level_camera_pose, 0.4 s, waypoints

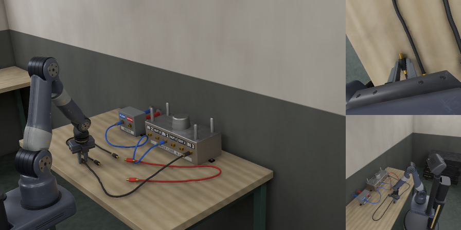R -485 924 1836, -14 96 22, 84 0 54, 18. Base. Camera 938, -2 36 93, 100 6 0
R379731709486596522584500554018 B500500500

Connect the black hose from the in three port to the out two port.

R380727709486596522585500553000
